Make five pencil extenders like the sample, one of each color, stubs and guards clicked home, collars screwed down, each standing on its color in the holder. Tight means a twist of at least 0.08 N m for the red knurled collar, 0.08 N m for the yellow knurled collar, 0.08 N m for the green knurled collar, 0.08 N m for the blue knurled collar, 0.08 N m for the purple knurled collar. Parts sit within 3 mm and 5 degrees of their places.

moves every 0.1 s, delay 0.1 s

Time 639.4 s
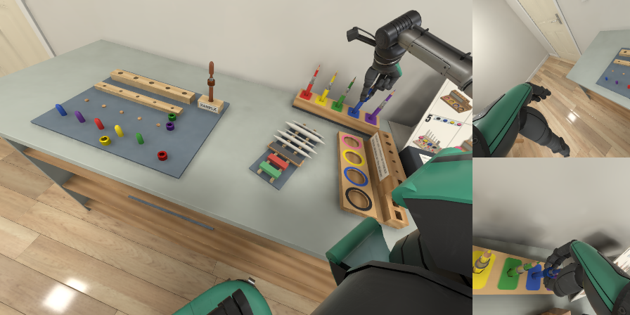C549 R615573389504599490588501548014t513533624i524559625m506564626r490540558l479540553e605532296 L384480273500600500575500434096t515512623i521394624m504394625r487393622l472396602e391493201 E468539

R500499499499521499500t506510497l500501498
R501499498499506499500
Ri499498499m499490496r499501499
hold
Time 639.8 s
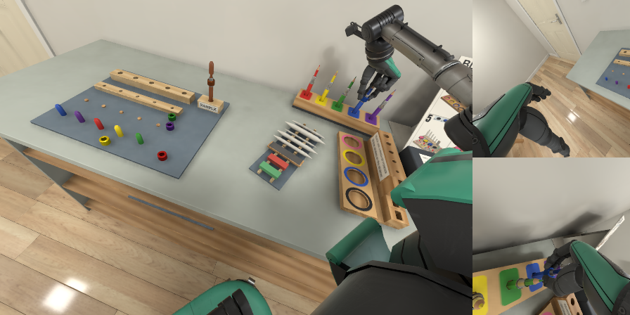C549 R615573389503599489595500530012t517534624i524558625m507564626r490541557l478541551e601533301 L384480273500600500575499434096t515512623i521394624m504394625r487393622l472396602e391493201 E468539

R500499499500500500500
Rt500508498r500502499l500501500
hold
hold
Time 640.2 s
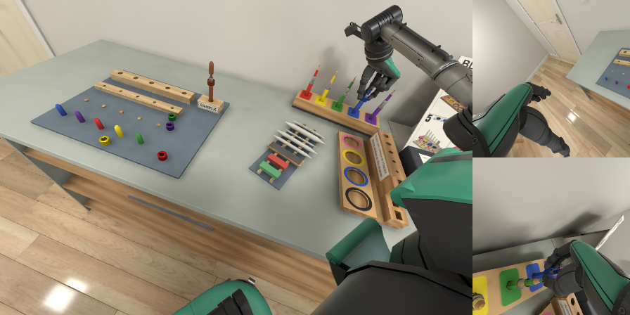C549 R615573389503599489595500530012t517534624i524558624m506564626r490543556l478542551e601533301 L384480273500600500575499434096t515512623i521394624m504394625r487393622l472396602e391493201 E468539

R501499497500498500500t500505499i499499500m500494498
R501499497499494500500t500501500i500499500m500499500r500499500
R501500497499477500500t500499500i500501500m500501500
R501500497499459501500t500499500i500502500m500502500
R501499496500449501500t500498500i500503500m500502500
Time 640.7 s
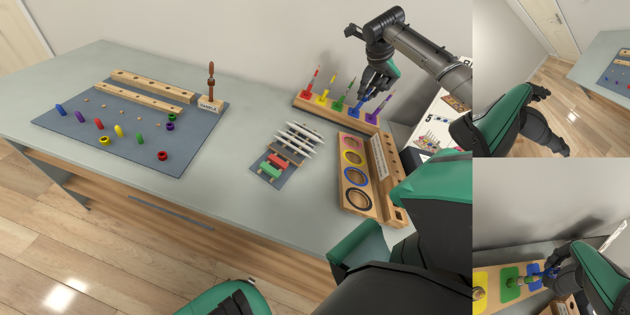C549 R615573389506599489587500550015t518532624i524559625m506565626r490542556l478542551e607532294 L384480273501600500575499434096t515512623i521394624m504394625r487393622l472396602e391493201 E468539

R500499497500447501500t500498500i500503500m500503500
R500500497500447501500t499496500i500504500m500504500
R500500498500450501500m500502500e512499475
R500499499501468500500t499498500
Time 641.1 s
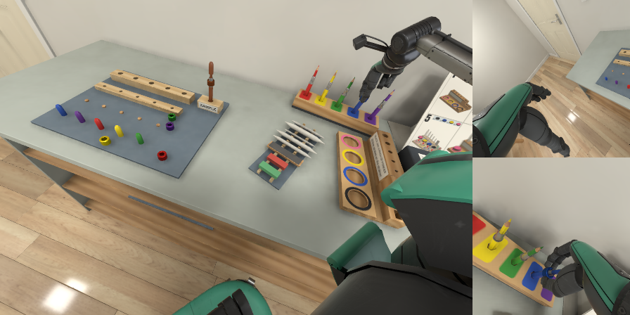C549 R615573388512599495531501595022t518529625i524564625m506569626r490542556l478542551e614529281 L384480273500600500575500434096t515512623i521394624m504394625r487393622l472396602e391494202 E468539

R500499500502487500500
Ri500501500m500499499r500498502l501498502
Rt499499499i500502500r500498506l500499503
R500499500t498499500r500499505l501498505
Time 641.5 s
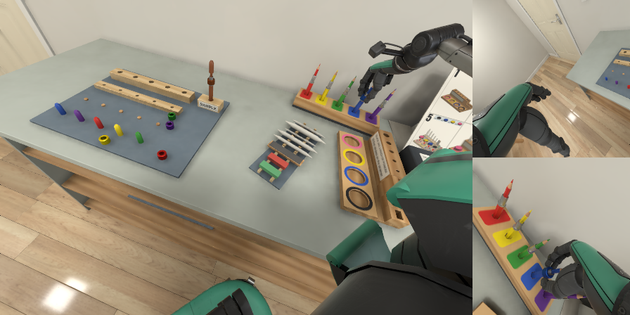C549 R615572388513599499512499599024t517528625i524565625m506568626r490541557l478541552e615529279 L385480273500600500575500434096t515512623i521394624m504394625r487393622l472396602e391493201 E468539

Rr500500503l500499503
Rr500500502
Rt499505500i499497501m500495500r500500505l500499504
R499500501500501500500t500505500
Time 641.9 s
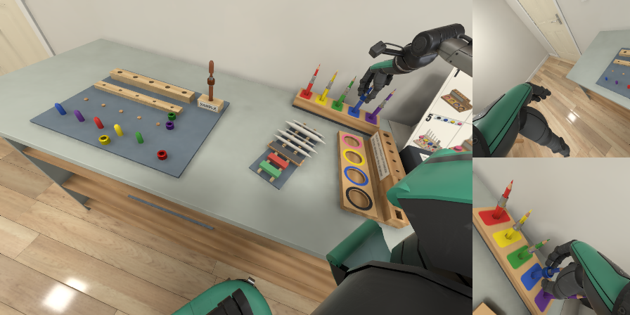C549 R615572388512599499512499599024t515528624i524566625m506567625r490540563l478539556e615529279 L385480273500600500575500434096t515512623i521394624m504394625r487393622l472396602e391493201 E468539

R499500501500506500500t500505500i500496500m500495500
R499500501500513500500t500505500i500494500m500495500r500500501
R500500500500517500500t500499500i500498500m500495500
R500500501500519500500t501504499i500498499m500498499
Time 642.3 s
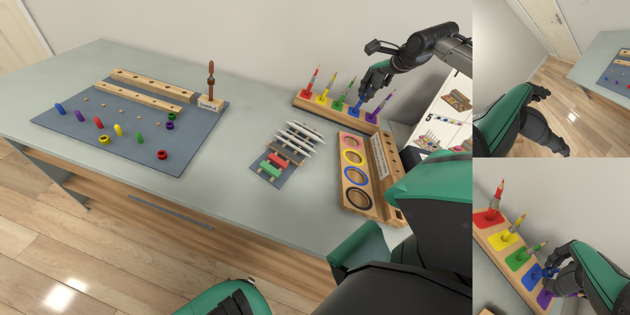C549 R615572388512599497527499596017t514530625i524562626m507562626r490540566l478539559e614529281 L385480273500600500575500434096t515512623i521394624m504394625r487393622l472396602e391493202 E468539

R499500501500519500500t502512496i499496498m500496497r500500498l501500499
R499500500500519500500t503520493i499493497m499493496r500500497l501500497
R500499500500519500500t504521493i498492497m499491496
R500499501500519500500r500500497
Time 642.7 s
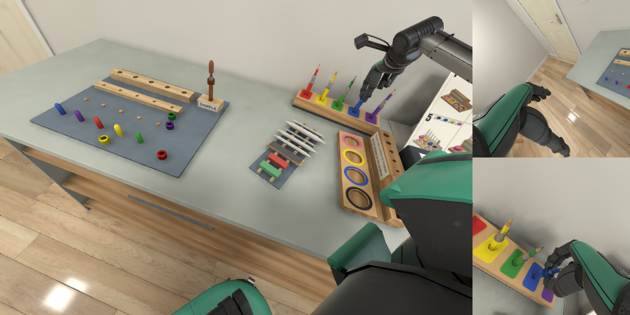C549 R615572388510599494553500585015t513532624i524562625m506563625r490540563l479539557e612529285 L385480273500600500575500434096t515512623i521394624m504394625r487393622l472396602e391493201 E468539

R500499501499519500500t505519494r500500497l501501497
R500499500499519500500t506519494
R500499500500516499500i499493498m500489496r500500497
R500499500500511499500r500500497l500500498
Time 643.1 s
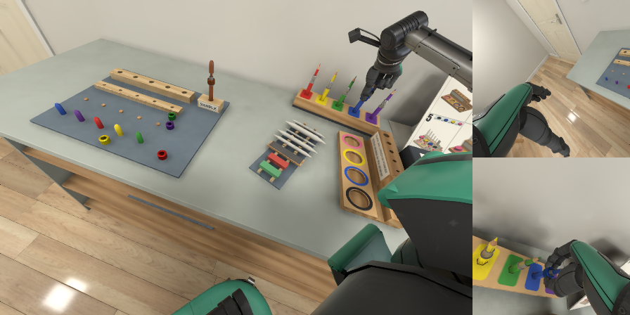C549 R615572388507599491573501569014t513533624i523560624m506564626r490540560l479540554e609531291 L385480273500600500575500434096t515512623i521394624m504394625r487393622l472396602e391493201 E468539

R500499499500508500500
R501499499500507500500
R500499499500506500500t507518494m499487495r500501498l500501498
R500499499500506500500
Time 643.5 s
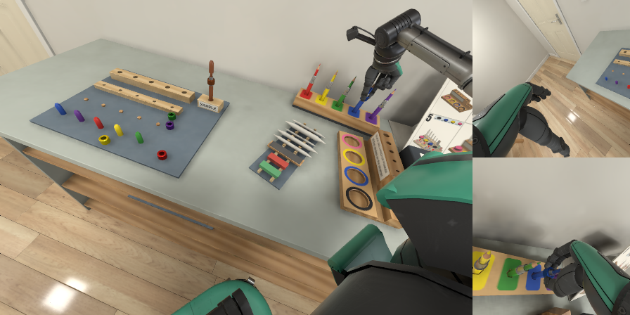C549 R615572388507599490579501561014t512533624i524560624m507564626r491540558l479540552e608531293 L385480273500600500575500434096t515512623i521394624m504394625r487393622l472396602e391493201 E468539

R500499500500507500500
R500499500499507500500i499495498r499501499l500501499
R500499499500507500500
R500499499500506500500t509518493m499488494r499502499
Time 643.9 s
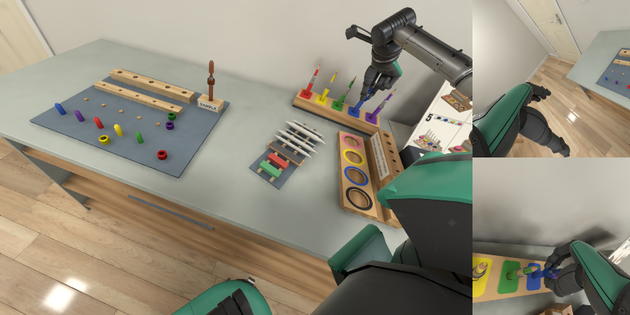C549 R615572388505599489585501553014t512533624i524560624m507563626r490542556l478541551e606532295 L385480273500600500575500434096t515512623i521394624m504394625r487393622l472396602e391493201 E468539

R500499500500506500500
R500499500500507500500
R500499500500507500500
R500499500500500500500
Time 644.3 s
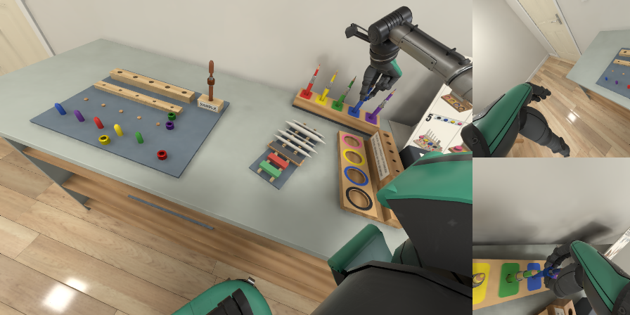C549 R615572388504599489589501546013t512534623i524560624m507563625r490543556l478542551e605532297 L385480273500600500575500434096t515512623i521394624m504394625r487393622l472396602e391493201 E468539

hold
R500499499t510518494
hold
hold
R500499499500485500500
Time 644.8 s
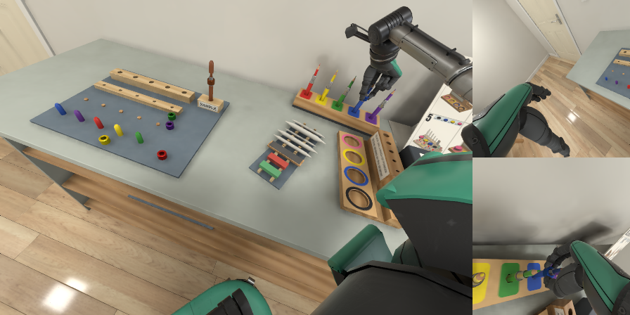C549 R615572388505599489588501548013t514533624i524560624m507563625r490543556l478542551e605532297 L385480273500600500575500434096t515512623i521394624m504394625r487393622l472396602e391493201 E468539

R500499499500470500500
R500499499500463500500
R499500499500465500500t505518494i498493498
R499500500501478500500
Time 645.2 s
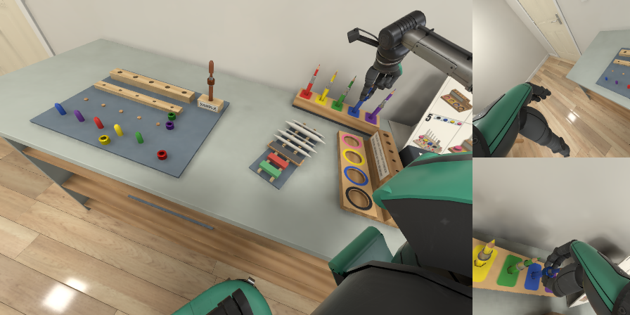C549 R615572388509599492561501579013t520534624i524562625m506562625r490543556l478542551e612529287 L385480273500600500575500434096t515512623i521394624m504394625r487393622l472396602e391493202 E468539

R499500501501491501500t499517495i498491498
R499500501t497510497i498493498m499493497
Rt497513496i498493498m499492497
R499500500500501500500t498515495i498492498m500491496
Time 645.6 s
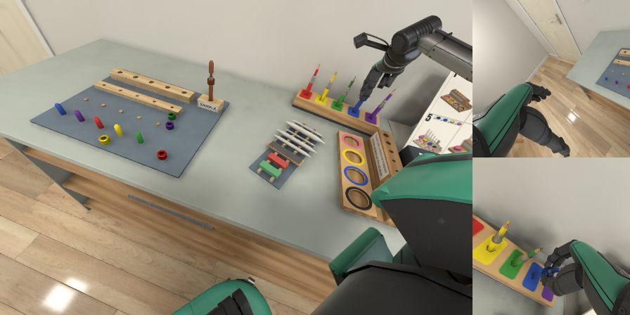C549 R615572388510599494549500587014t519533624i524562625m506562625r490543556l478542551e613529285 L385480273500600500575500434096t515512623i521394624m504394625r487393622l472396602e391493202 E468539

Rt499513496i499494498m500493497
R500499500t500505499i500498500m500497499
Rt501499500i500501500m499500500
R500498500t501499500m500501500
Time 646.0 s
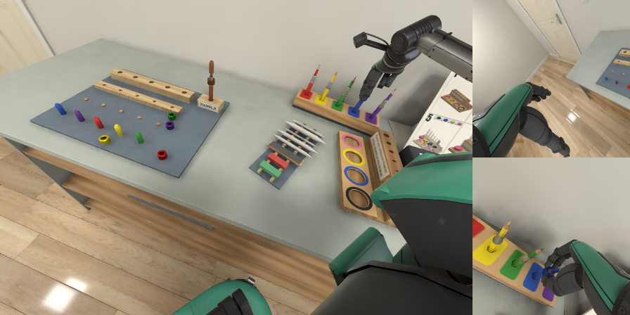C549 R615572388510599494550500587015t518533624i524562625m505562625r490543556l478542551e613529285 L385480273500600500575500434096t515512623i521394624m504394625r487393622l472396602e391493202 E468539

R500497500t501498500i500502500m500502500
R500493500t501498500i500502500m501502500
R500486500t500494500i500505500m500505500r500500501l500500501
R500470500t498494500i500505500m501506500r500498504l500499503
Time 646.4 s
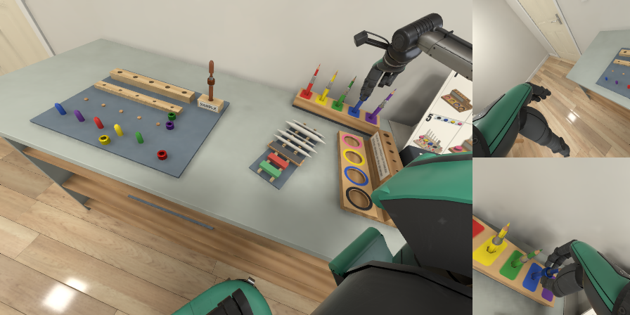C549 R615570388510599494550500587020t519530624i524564625m505565625r490543556l478542551e612528285 L385480273500600500575500434096t515512623i521394624m504394625r487393622l472396602e391493201 E468539

R498456499t497495500i500504500m501504500r500499503l501497504
R483460495500497500500t497497500m501502500r500498506l500499504
R466474491500494500500i500501500r500499505l500499502
R453488487499493499500t498499500r500500504l500500502
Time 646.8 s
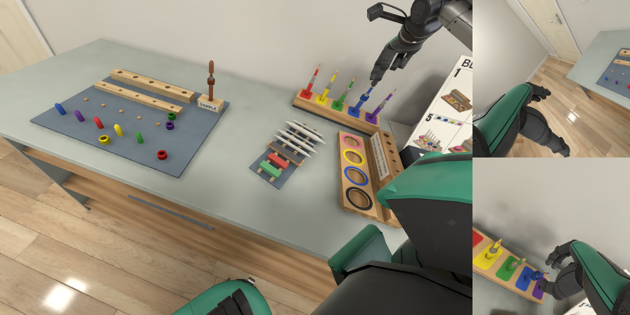C549 R610555387510599495547500588030t517524624i524569625m506570626r490541561l478540555e612528286 L385480273500600500575500434096t515512623i521394624m504394625r487393622l472396602e391493201 E468539

R448497486499493500500r500500502
R446502485499492500500r500500502l501500502
R447504485500492500500r500500502
R446505485500492501500r500500502l501500502
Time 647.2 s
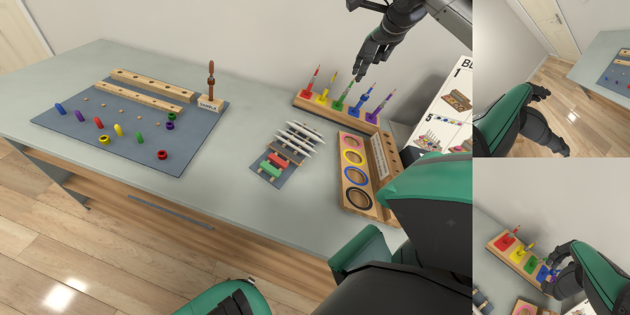C549 R589554381511599496537500593031t515524624i524570626m506570626r490540565l478539557e612528286 L385480273500600500575500434096t515512623i521394624m504394625r487393622l472396602e391493201 E468539

R446506485499492501500l500500502
R446506486499492500500
R447507486500492500500
R447507485500492501500
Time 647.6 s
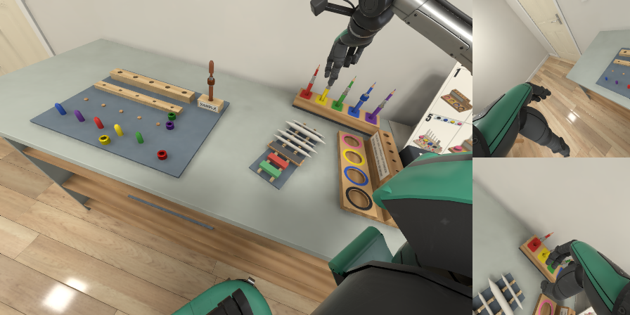C549 R566556375512599497527500596031t515524624i524570626m506570626r490541566l478539559e609529291 L385480273500600500575500434096t515512623i521394624m504394625r487393622l472396602e391493202 E468539

R447507485499492501500
R447507486499492500500
R447508486500492500500
R447508485500492500500e481505523
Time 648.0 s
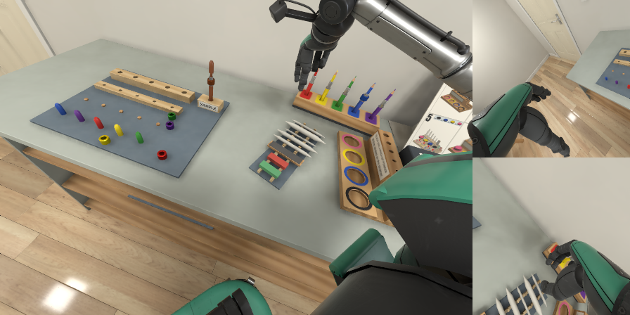C549 R544559369512599498515500599031t515524624i524570626m506570626r490541566l478539559e602532300 L385480273500600500575500434096t515512623i521394624m504394625r487393622l472396602e391493202 E468539

R447508485500492500500
R448507486500492500500
R447510485500492500500
R447509485500492500500
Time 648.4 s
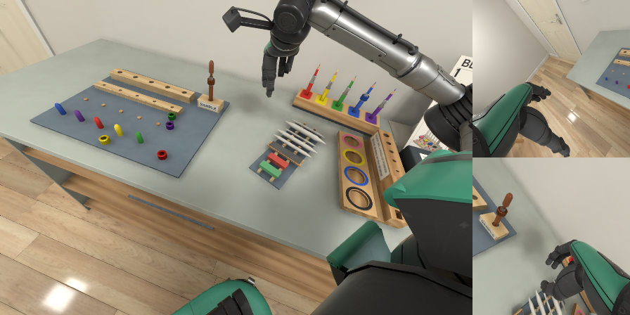C549 R521563363513599500504500600031t515524624i524570626m506570626r490541566l478539559e591535310 L385480273500600500575500434096t515512623i521394624m504394625r487393622l472396602e391493202 E468539

R447509485500491501500
R448509486500492501500e466505519
R448510486500492500500e462504518
R448509486500492500500e460505516
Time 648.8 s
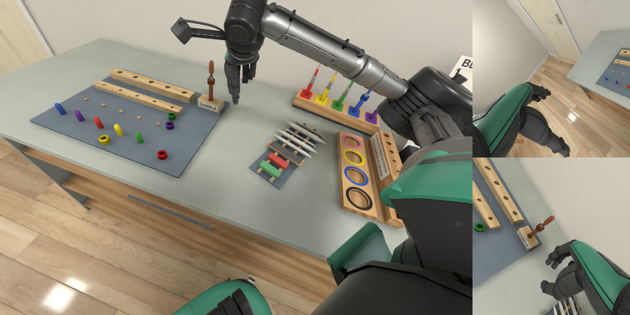C549 R499567357512599501492500600031t515524624i524570626m506570626r490541566l478539559e576538319 L385480273500600500575500434096t515512623i521394624m504394625r487393622l472396602e391493201 E468539

R448510485500492500500e459507513
R448510485500492501500e458506511
R448511485500492501500e458505508
R448511486500492500500
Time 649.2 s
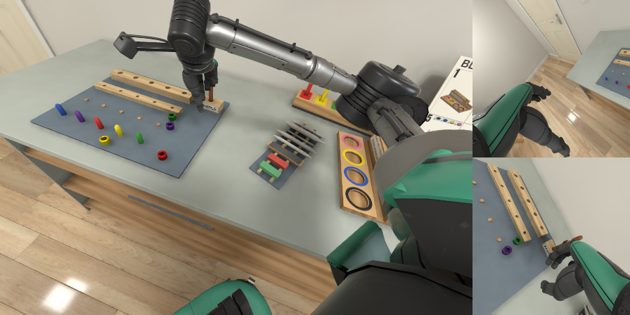C549 R477571351512599502480500598031t515524624i524570626m506570626r490541566l478539559e558540324 L385480273500600500575500434096t515512623i521394624m504394625r487393622l472396602e391493202 E468539

R448510486500492500500
R448512485501492501500
R448513485501492501500
R449513485500492500500e458502494
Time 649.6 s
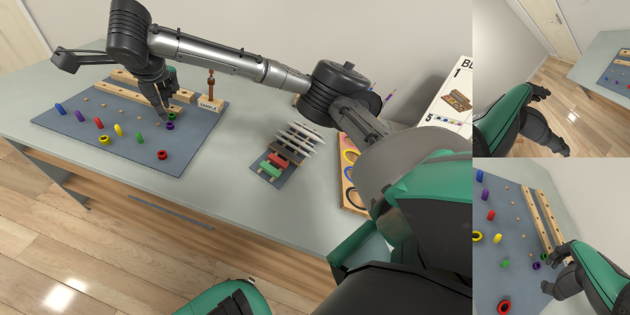C549 R454576345512599504469500595031t515524624i524570626m506570626r490541566l478539559e539543324 L385480273500600500575500434096t515512623i521394624m504394625r487393622l472396602e391493201 E468539

R449514486500492500500e459501492
R449514486501492501500e459502489
R451517486501492501500e461505487
R460516489500491501500e470505488
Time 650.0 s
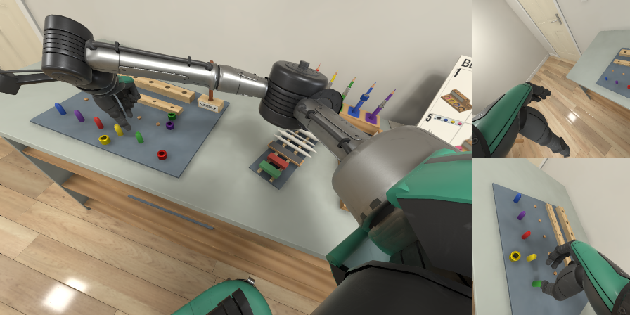C549 R433582339512599505458500591031t515524624i524570626m506570626r490541566l478539559e521543320 L385480273500600500575500434096t515512623i521394624m504394625r487393622l472396602e391493201 E468539

R472516492500492501500e481506491
R486510497500495501500
R496504499
hold
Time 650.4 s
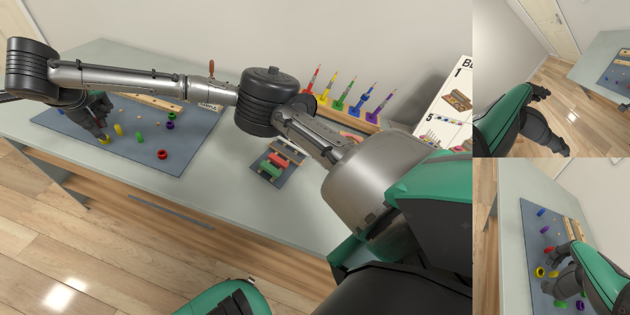C549 R422587336512599506450501587031t515524624i524570626m506570626r490541566l478539559e515544317 L385479273500600500575500434096t515512623i521394624m504394625r487393622l472396602e391493202 E468539

hold
hold
Re501488502
Re501475503
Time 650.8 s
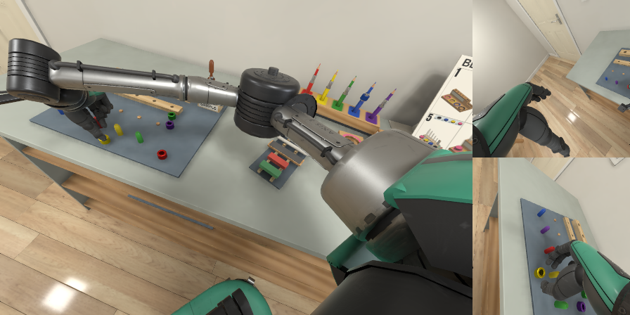C549 R422587336511599506450500587031t515524624i524570626m506570626r490541566l478539559e516543317 L385480273500600500575500434096t515512623i521394624m504394625r487393622l472396602e391493201 E468539

R500498501e500467503
Re499467501
Re498467499
Re497467496
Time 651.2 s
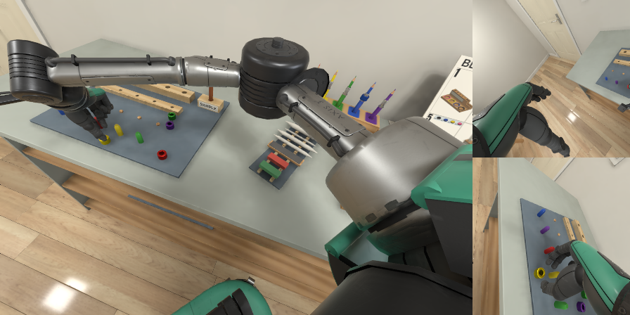C549 R422587336511599507450500587031t515524624i524570626m506570626r490541566l478539559e515529318 L385480273500600500575499434096t515512623i521394624m504394625r487393622l472396602e391493202 E468539

Re496468494
Re496472493
R501500500
hold
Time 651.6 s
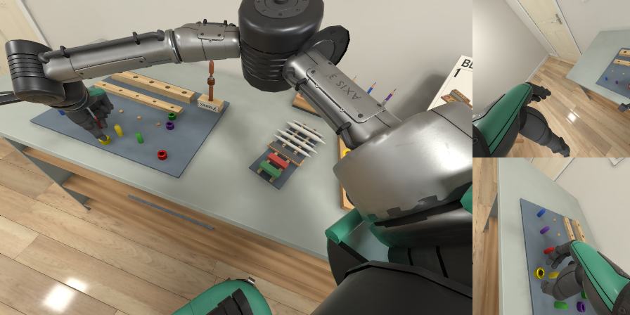C549 R422587336511599507450500587031t515524624i524570626m506570626r490541566l478539559e513519316 L385480273500600500575500434096t515512623i521394624m504394625r487393622l472396602e391493202 E468539

hold
R500499500
hold
R499504500
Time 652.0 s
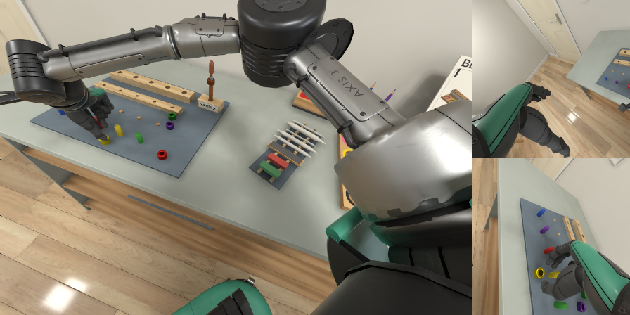C549 R422587336511599506450500587031t515524624i524570626m506570626r490541566l478539559e513519316 L385480273500600500575499434096t515512623i521394624m504394625r487393622l472396602e391493201 E468539

R498514499500500501500e496504499
R497519499
R498514500
R499507500
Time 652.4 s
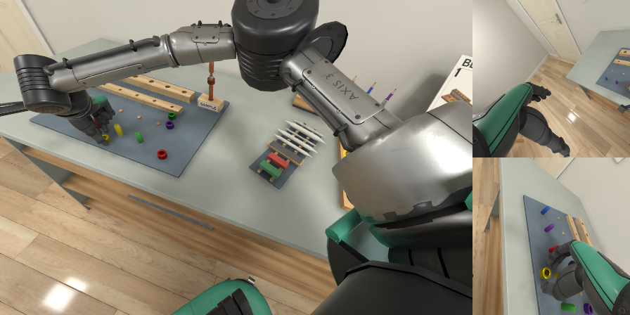C549 R421593336511599506450500587031t515524624i524570626m506570626r490541566l478539559e512521315 L385480273500600500575499434096t515512623i521394624m504394625r487393622l472396602e391493201 E468539

hold
hold
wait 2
Rt500505500i500495500m500495500
hold
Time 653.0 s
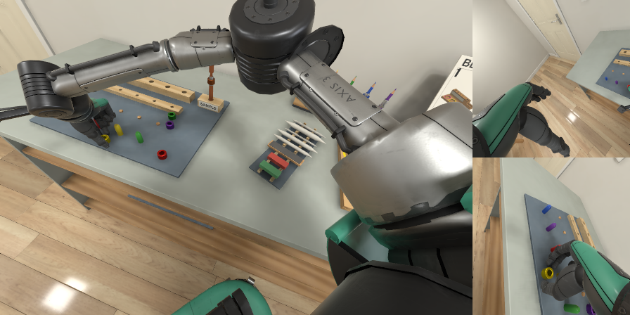C549 R421594336511599506450500587031t515524624i524569626m506570626r490541566l478539559e512522315 L385480273500600500575500434096t515512623i521394624m504394625r487393622l472396602e391493202 E468539

R501499500t500505500i500494500m500494500
Rt500505500i500494500m500494500
Rt500504500i500494500m500494500
Rt500504500i500494500m500494500
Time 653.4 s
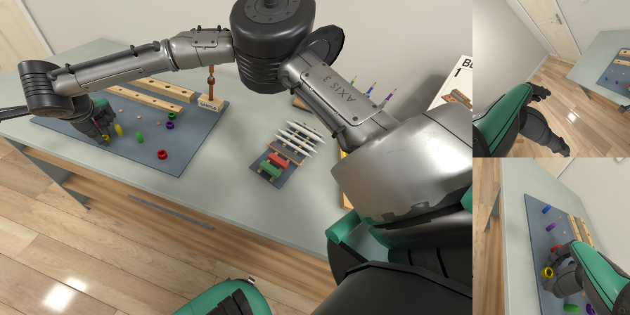C549 R421594336511599506450500587018t515530625i524562626m506562626r490541566l478539559e512522315 L385480273500600500575500434096t515512623i521394624m504394625r487393622l472396602e391493202 E468539

Rt500503499i499498499m500499499
Rt501508497i499497498m500498498r500500498l501500499
Rt501512496i499496498m500497497r500500497l501500497
Rm500496498
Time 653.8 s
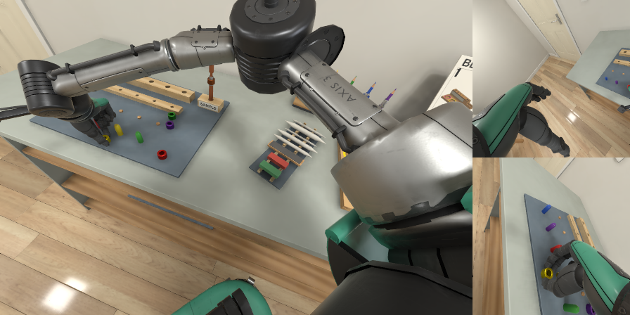C549 R421594336511599506450500587016t515530624i524561625m506561625r490541565l479539559e512522315 L385480273500600500575500434096t515512623i521394624m504394625r487393622l472396602e391493202 E468539

Ri499494498m500495498r500500497
Rt501509498r500500497l501500498
Rl501501498
R500498500r500500497l500501498
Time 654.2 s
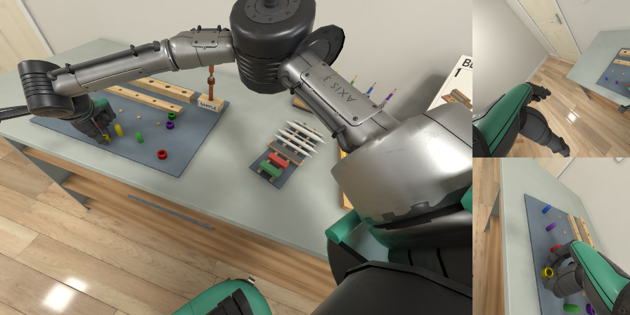C549 R421594336511599506450500587015t515531624i524561625m506561625r490540562l479539555e512522315 L385480273500600500575500434096t515512623i521394624m504394625r487393622l472396602e391493202 E468539

R500494500500499500500
R506484502500498500500i499495499r500501497l500500498
R518469506500497500500
R530461512500496500500r500501497l500501498e537476511
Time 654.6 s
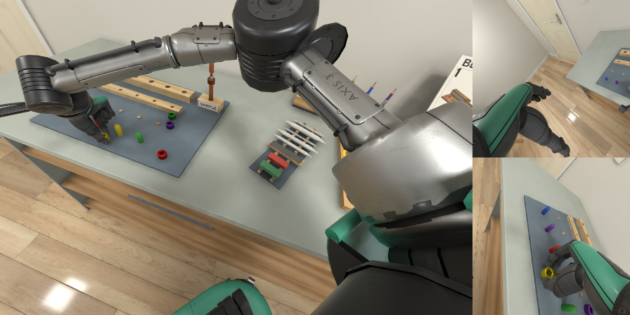C549 R423589337511599507448500586015t515531624i524561625m507561625r490541559l479540553e517518317 L385480273501600500575499434096t515512623i521394624m504394625r487393622l472396602e392493202 E468539

R541465516500495500500e548477512
R547472518500495500500e554482511
R550478519499495500500r500501499l500501499
R551480520499495500500
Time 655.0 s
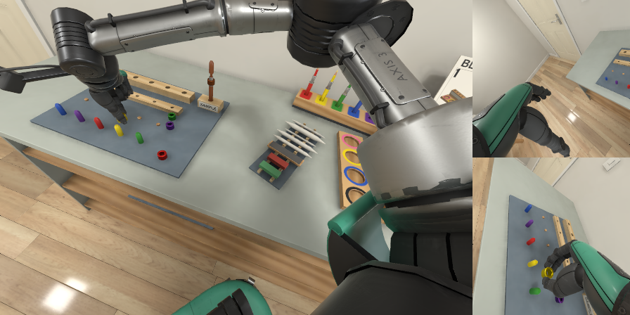C549 R440576343509599508443498582015t515531624i524561626m507561625r490541557l478541551e538511322 L385480273500600500575499434096t515512623i521394624m504394625r487393622l472396602e391493202 E468539

R552482520499495499500
R553484520499495499500e557500497
R553485520500495500500e556502493
R553487520500495500500e552505490
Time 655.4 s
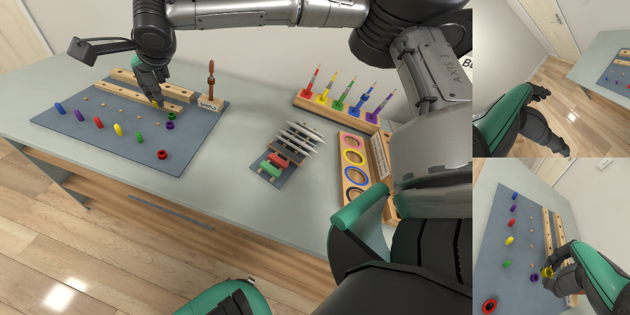C549 R462568352509599509437499577015t515531624i524561626m507561625r490542556l478542551e562511320 L385480273501600500575499434096t515512623i521394624m504394625r487393622l472396602e391493201 E468539

R553488521499495499500e550508487
R553489521499495499500e547512485
R553489521500495499500e544515483
R553489520500495500500e540515481
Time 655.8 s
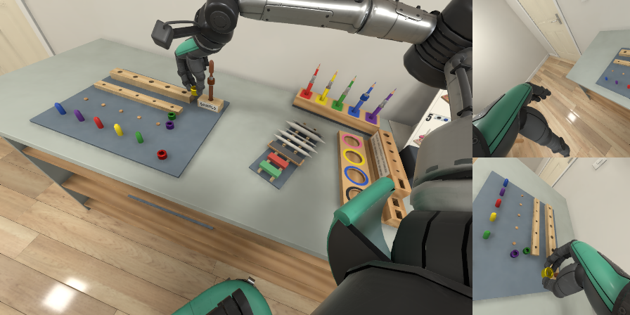C549 R485564361508599509431499572015t515531624i524561626m507561625r490542556l478542551e582516314 L385480273500600500575499434096t515512623i521394624m504394625r487393622l472396602e391493201 E468539

R553490520500495500500e536516480
R553491521500495500500e531515480
R553492521500495499500
R553492521500494499500
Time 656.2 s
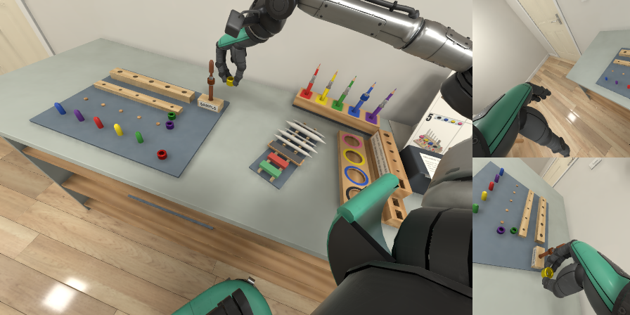C549 R507559370507599511426498567015t515531624i524561626m507561625r490542556l478542551e596523305 L385480273500600500575500434096t515512623i521394624m504394625r487393622l472396602e391493201 E468539

R553492521500495499500t502510497m500496499r499501500
R553493521499495500500
R553493521499495500500
R554493521500495500500
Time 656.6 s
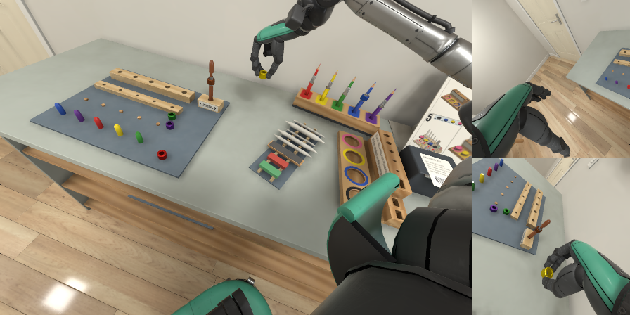C549 R530556378506599511421498561015t516531624i524561626m507561625r490543556l478542551e603528299 L385480273500600500575500434096t515512623i521394624m504394625r487393622l472396602e391493201 E468539

R554493521501495500500
R554494521500495499500
R553495521500495499500
R553495521500495499500
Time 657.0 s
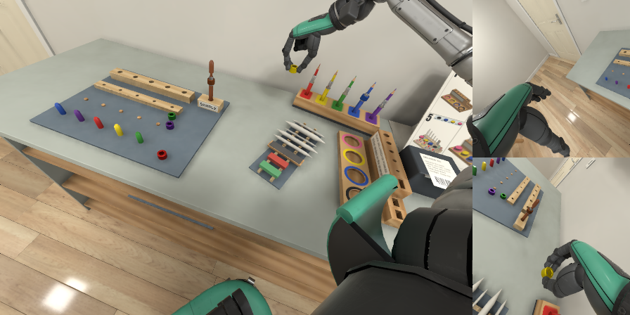C549 R552554387505599511417498555015t516531624i524561626m507561625r489543556l478542551e604529298 L385480273500600500575500434096t515512623i521394624m504394625r487393622l472396602e391493202 E468539

R553496521500495500500
R553496521500495500500
R554497521500495499500e482485516
R550498519500495499500e476483520
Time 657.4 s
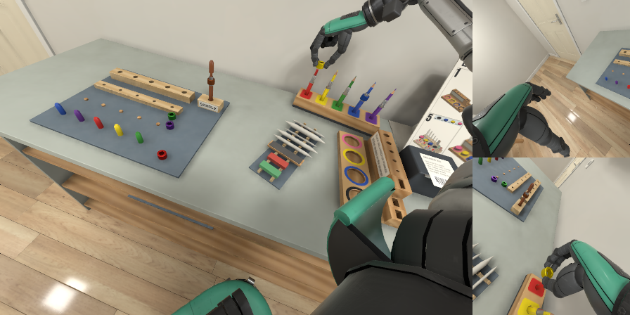C549 R575552396504599512413498549015t516531624i524561626m507561625r489543556l478542551e600526303 L385480273500600500575500434096t515512623i521394624m504394625r487393622l472396602e391493201 E468539

R539499515501495499500e472483523
R526501510501496499500
R512499505
R503500501
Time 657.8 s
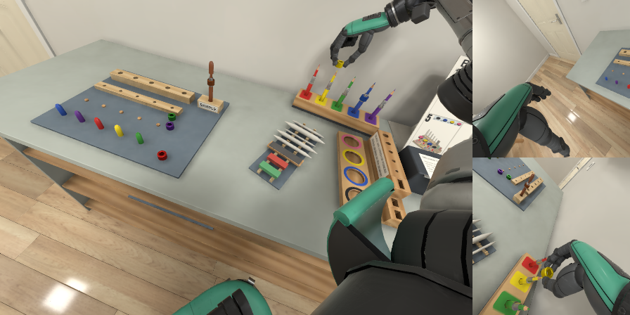C549 R589552402503599513410497543015t516531624i524561626m507561625r489543556l478542551e590521310 L385480273500600500575500434096t515512623i521394624m504394625r487393622l472396602e391493201 E468539

hold
hold
R501503499499500500500
R501507499498500500500
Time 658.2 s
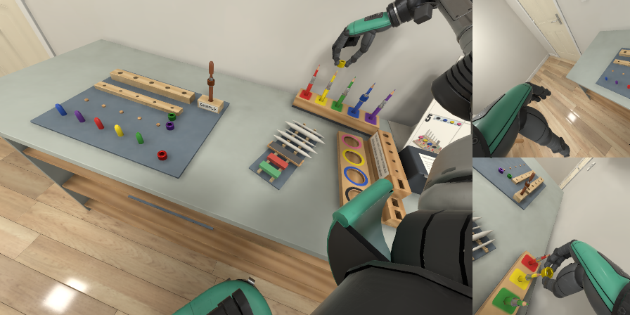C549 R589553402504599513410498543015t516531624i524561626m507561625r489543556l478542551e590521311 L385480273500600500575500434096t515512623i521394624m504394625r487393622l472396602e391493202 E468539

R500512499498500500500
R500515499
R500518500
R500519500
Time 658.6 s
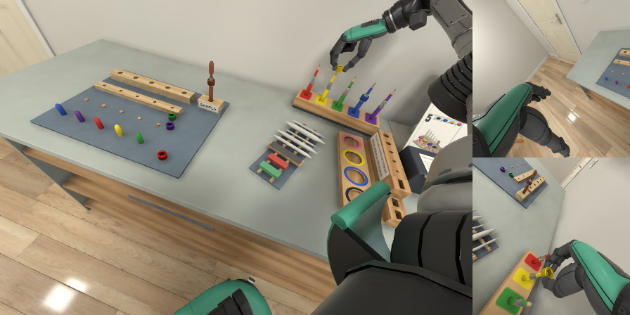C549 R590558402504599511410499543015t516531624i524561626m507561625r489543556l478542551e591523310 L385480273500600500575500434096t515512623i521394624m504394625r487393622l472396602e391493201 E468539

R500516500
R500511499
R500506500
R500504501t500509498i499494498
